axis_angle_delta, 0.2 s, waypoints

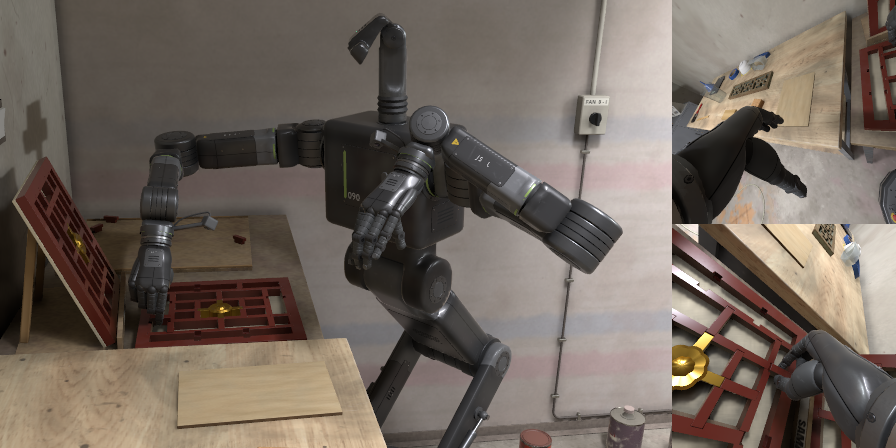R 524 -145 884, -2 -13 -99, 65 75 -11, 1, tips 15 36 124, 16 57 125, 7 45 63, -10 42 56, -22 42 51. L 339 255 1081, 0 0 -100, -100 0 0, 96, tips 15 12 123, 21 -106 124, 4 -106 125, -13 -107 122, -28 -104 102. Base. Camera 1240 1021 1497, -69 -66 -30, -70 72 2

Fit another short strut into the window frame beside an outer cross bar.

right position: 0.2 0.2 -0.3; rotation: 0.60 0.78 -0.16 3.1; gripper: 0.0; thumb: 0.2 1.0 -0.4; index: 0.2 -1.1 -0.4; middle: 0.0 0.0 0.0; ring: 0.0 0.0 0.0; little: 0.0 0.0 0.0
left position: 0.0 0.0 0.0
base: 0.0 0.0 0.0
